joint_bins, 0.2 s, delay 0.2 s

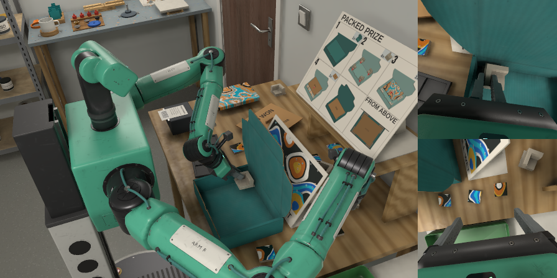R joints 96 64 -85 98 104 -93 -54, 577 -369 175, 1 22 -98, 100 0 1, 110. L joints 98 8 -107 130 52 -95 125, 438 -25 69, 65 0 -76, 0 -100 -1, 15. Torso joints 550. Base. Camera 78 -969 1020, 21 76 -62, 94 -33 -7

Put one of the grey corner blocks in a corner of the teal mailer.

128 128 128 128 128 128 128 255 127 128 127 128 127 128 128 1 128 128 128 128
